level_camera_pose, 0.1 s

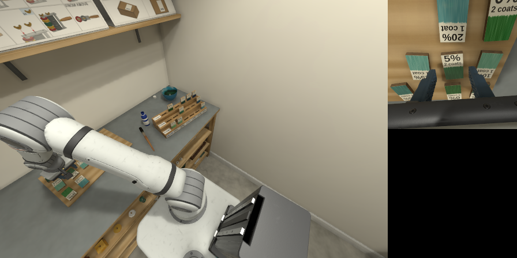R -665 674 270, -31 94 14, -42 0 -91, 52. Base. Camera 1574, 0 76 65, 100 0 0
R334668317469594514458500409052 B500500500

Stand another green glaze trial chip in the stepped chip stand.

R334670317468594514459500409052
